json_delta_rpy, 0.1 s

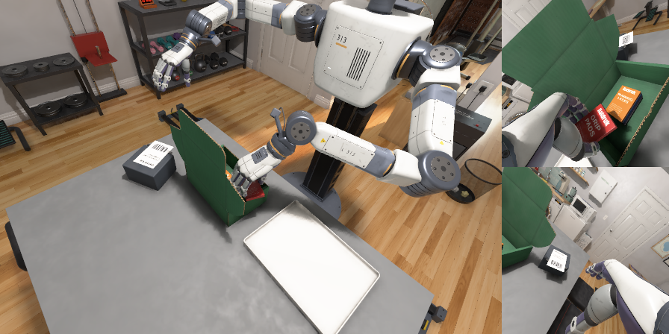R 553 -401 212, 26 5 -97, 95 17 26, 96, tips 15 -12 123, 21 106 124, 4 106 125, -13 107 122, -28 104 102. L 608 44 126, 1 -1 -100, -90 45 -2, 51, tips 15 -12 125, 21 -77 125, 4 -77 125, -13 -76 121, -28 -73 109. Base. Camera 930 329 655, -51 -45 -73, -72 69 8

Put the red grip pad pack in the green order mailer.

{"left": {"position": {"x": 0.3, "y": -24.5, "z": -2.2}, "rotation": {"roll": 0.1, "pitch": -0.1, "yaw": 4.9}, "grip": 0.38}}
